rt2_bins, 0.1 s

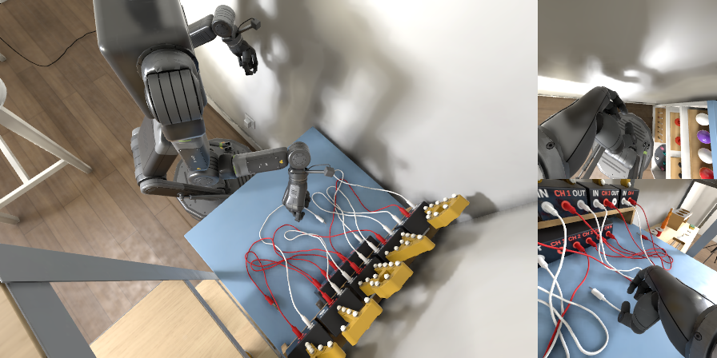R 289 -439 30, 30 -26 -92, -67 -74 -1, 7, tips 18 31 106, 18 63 107, 7 44 74, -10 40 66, -21 39 60. L 260 115 110, 3 -64 -77, -54 -66 53, 8, tips 18 -31 106, 18 -63 108, 7 -44 74, -10 -41 66, -21 -39 60. Base. Camera 77 -608 940, 13 33 -94, 95 -30 3

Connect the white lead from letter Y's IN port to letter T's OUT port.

0 134 124 126 128 128 121 233 128 128 128 128 128 128 128 128 128 128 128 128 128 128 128 128 128 128 128 128 128 234 128 128 128 128 128 128 128 128 128 128 128 128 128 128 128 128 128 128
